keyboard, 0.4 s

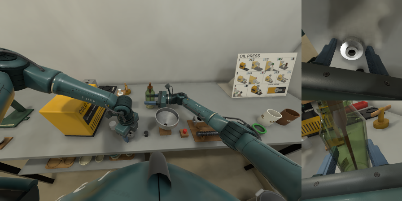R -22 429 477, -97 17 17, 17 0 99, 57. L -103 475 262, -1 100 0, 45 0 89, 60. Base. Head 3 43. Camera 490, 0 68 74, 100 0 0

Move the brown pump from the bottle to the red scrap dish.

R> x10 L> d12 r61 w21 i5 e8 l1
